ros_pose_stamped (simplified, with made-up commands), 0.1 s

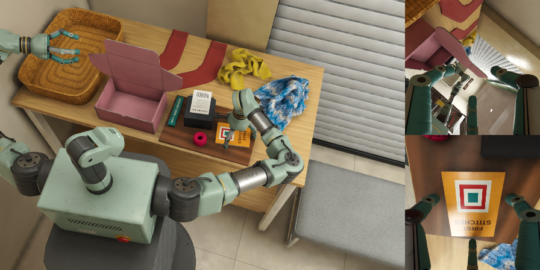R 469 -351 832, 0 0 -100, 89 -46 0, 132, tips 0 -74 147, 64 37 147, -64 37 147. L 571 293 1084, 32 -90 -29, 91 21 36, 77, tips 0 47 146, 40 -23 147, -40 -23 147. Base. Camera -284 -287 2128, 49 5 -87, 16 -99 4
right_pose: {position: {x: 0.4686, y: -0.3514, z: 0.8319}, orientation: {x: -0.856, y: -0.518, z: 0.001, w: 0.001}}
right_gripper: {position: 0.1319}
right_thumb: {thumb_x: 0.0000, thumb_y: -0.0738, thumb_z: 0.1467}
right_index: {index_x: 0.0641, index_y: 0.0370, index_z: 0.1469}
right_middle: {middle_x: -0.0641, middle_y: 0.0372, middle_z: 0.1470}
left_pose: {position: {x: 0.5711, y: 0.2929, z: 1.0841}, orientation: {x: 0.579, y: 0.554, z: -0.244, w: 0.546}}
left_gripper: {position: 0.0766}
left_thumb: {thumb_x: 0.0000, thumb_y: 0.0465, thumb_z: 0.1465}
left_index: {index_x: 0.0401, index_y: -0.0228, index_z: 0.1465}
left_middle: {middle_x: -0.0402, middle_y: -0.0230, middle_z: 0.1465}
base: {forward: 0.0000, left: 0.0000, turn_left: 0.000}

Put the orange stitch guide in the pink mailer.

right_pose: {position: {x: 0.4688, y: -0.3519, z: 0.8233}, orientation: {x: -0.856, y: -0.518, z: 0.000, w: 0.000}}
right_thumb: {thumb_x: 0.0000, thumb_y: -0.0739, thumb_z: 0.1467}
right_index: {index_x: 0.0641, index_y: 0.0371, index_z: 0.1468}
right_middle: {middle_x: -0.0641, middle_y: 0.0373, middle_z: 0.1469}
left_gripper: {position: 0.0772}
left_thumb: {thumb_x: 0.0000, thumb_y: 0.0463, thumb_z: 0.1469}
left_index: {index_x: 0.0404, index_y: -0.0231, index_z: 0.1466}
left_middle: {middle_x: -0.0404, middle_y: -0.0232, middle_z: 0.1466}
base: {forward: 0.0000, left: -0.0001, turn_left: 0.000}
